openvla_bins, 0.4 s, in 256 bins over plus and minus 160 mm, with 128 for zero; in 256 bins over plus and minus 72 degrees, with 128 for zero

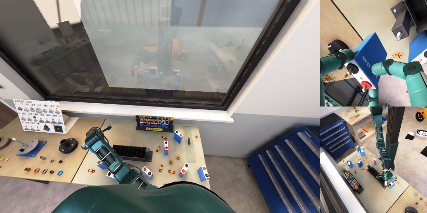R -433 242 708, -43 59 68, 29 81 -51, 48, tips 0 -46 152, 5 3 141, -40 23 152. Base. Head 34 46. Camera 1731, 0 -70 -72

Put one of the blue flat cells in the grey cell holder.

177 98 101 133 118 130 58 128 128 128 128 128 128 128 128 128 128 128 128 128 128
